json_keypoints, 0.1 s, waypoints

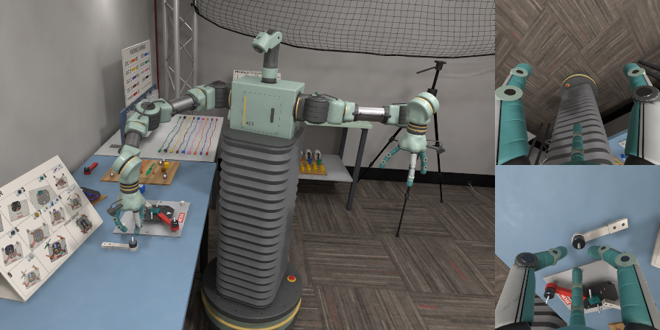R 629 -260 85, -1 0 -100, -54 -84 0, 38, tips 0 -27 147, 23 13 146, -24 13 147. L 204 579 304, 0 0 -100, 99 15 0, 142, tips 0 82 147, 71 -41 147, -71 -41 147. Base. Camera 1484 421 810, -87 -29 -41, -34 94 6
{"right": {"points": [630.4, -260.6, 204.7, 644.5, -235.7, 84.6, 613.4, -284.7, 84.8], "thumb": [0.0, -26.9, 146.6], "index": [23.4, 13.2, 146.3], "middle": [-23.8, 13.2, 147.0]}, "left": {"points": [204.4, 579.4, 423.8, 284.6, 591.7, 303.9, 124.4, 567.1, 303.7], "thumb": [0.0, 82.0, 146.6], "index": [71.1, -41.0, 146.5], "middle": [-71.1, -41.0, 146.5]}, "base": [0.0, 0.0, 0.000]}

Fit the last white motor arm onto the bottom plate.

{"right": {"points": [635.7, -263.6, 192.3, 649.7, -237.9, 72.2, 619.6, -288.7, 72.3], "thumb": [0.0, -27.7, 146.6], "index": [24.3, 13.7, 147.0], "middle": [-24.3, 13.9, 146.9]}, "left": {"points": [204.0, 579.5, 423.8, 284.5, 591.3, 304.0, 124.1, 567.8, 303.5]}, "base": [-0.4, -0.3, 0.001]}
